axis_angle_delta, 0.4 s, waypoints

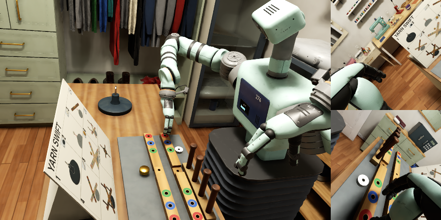R 377 -94 75, 0 0 -100, 22 98 0, 45, tips 12 11 104, 17 68 105, 3 68 105. L 381 432 371, 0 0 -100, -100 0 0, 81, tips 13 10 103, 18 -89 104, 3 -90 105. Base. Camera 647 684 626, -27 -83 -50, -96 24 13

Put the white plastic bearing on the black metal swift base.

right position: -4.1 6.5 -1.6; rotation: 0.02 0.00 1.00 12.9; gripper: 4.5; thumb: 0.0 0.0 0.0; index: 0.0 0.0 0.0; middle: 0.0 -0.1 0.0
left position: 0.0 0.1 0.0; rotation: -0.96 0.26 -0.10 0.1
base: 0.0 0.0 0.0
